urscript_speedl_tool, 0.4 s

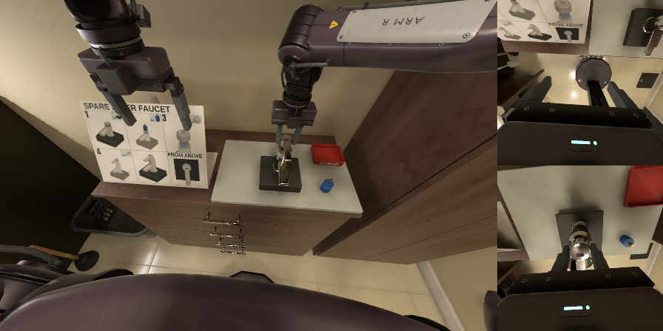R 119 357 392, 0 100 0, 100 0 -7, 39. L -182 202 277, 0 100 0, 99 0 -13, 110. Base. Camera 558, 0 78 63, 100 0 0

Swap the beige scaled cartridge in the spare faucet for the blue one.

speedl(in_tool([-0.025, -0.114, -0.056, 0.00, 0.00, 0.00]), a=5) # right
rq_move(255) # right
speedl(in_tool([-0.002, 0.001, -0.001, 0.00, 0.00, 0.00]), a=5) # left
rq_move(0) # left
set_base([0.000, 0.000, 0.000])
